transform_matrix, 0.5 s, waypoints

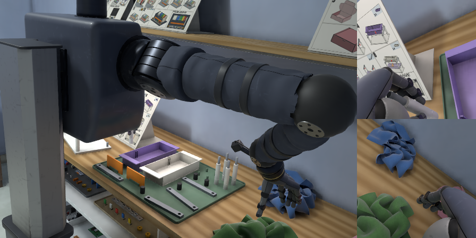R 359 -403 152, 0 0 -100, 98 -20 0, 96, tips 15 -12 123, 21 106 124, 4 106 125, -13 107 122, -28 104 102. L 498 337 121, 4 1 -100, -94 -33 -4, 9, tips 14 -36 123, 23 -60 125, 5 -59 124, -10 -43 56, -22 -42 51. Base. Camera -450 -694 653, 74 60 -31, 65 -76 8
right matrix: 0.195 0.981 0.001 0.359 0.981 -0.195 0.001 -0.403 0.001 0.001 -1.000 0.152; gripper: 0.096; thumb: 0.015 -0.012 0.123; index: 0.021 0.106 0.124; middle: 0.004 0.106 0.125; ring: -0.013 0.107 0.122; little: -0.028 0.104 0.102
left matrix: 0.332 -0.942 0.043 0.498 -0.943 -0.332 0.011 0.337 0.004 -0.044 -0.999 0.121; gripper: 0.009; thumb: 0.014 -0.036 0.123; index: 0.023 -0.060 0.125; middle: 0.005 -0.059 0.124; ring: -0.010 -0.043 0.056; little: -0.022 -0.042 0.051
base: 0.000 0.000 0.000

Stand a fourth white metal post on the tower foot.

right matrix: 0.195 0.981 0.002 0.359 0.981 -0.195 0.001 -0.403 0.001 0.001 -1.000 0.152
left matrix: 0.495 -0.867 0.051 0.473 -0.869 -0.494 0.034 0.453 -0.004 -0.061 -0.998 0.112; gripper: 0.000; thumb: 0.015 -0.053 0.116; index: 0.022 -0.049 0.120; middle: 0.006 -0.051 0.120; ring: -0.011 -0.042 0.056
